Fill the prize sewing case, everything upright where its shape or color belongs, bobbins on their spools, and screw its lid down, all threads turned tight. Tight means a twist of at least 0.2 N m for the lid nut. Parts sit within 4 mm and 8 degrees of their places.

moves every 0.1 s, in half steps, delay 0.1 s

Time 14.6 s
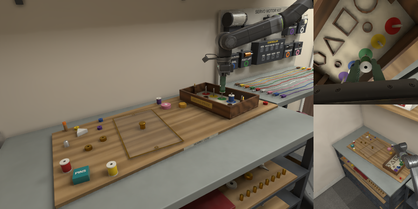C522 R574577475500600500520500598026e656480453

R503538500
R503528500
R502516501
R502506501500500500510
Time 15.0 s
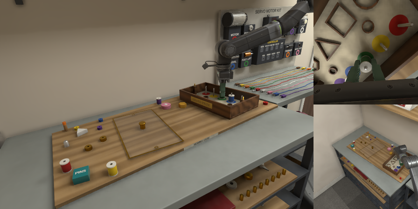C522 R575585475500600500520500598026e654483453

R502500501500500500507
hold
hold
hold
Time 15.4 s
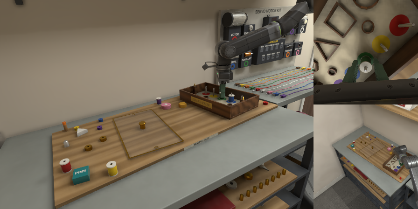C522 R574585475500600500520500598036e654484453

hold
hold
hold
R503478500
R502458501
